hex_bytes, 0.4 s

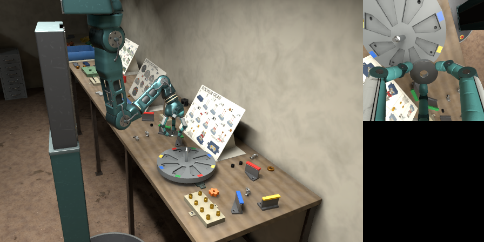R -16 705 1376, -2 100 -1, -88 -1 48, 51, tips 0 -33 152, 30 17 152, -29 17 152. Base. Camera 878, 1 42 91, 100 -3 0

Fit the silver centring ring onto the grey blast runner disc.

8E14298737FF7E5A12C24800800800800800800800800800800800800
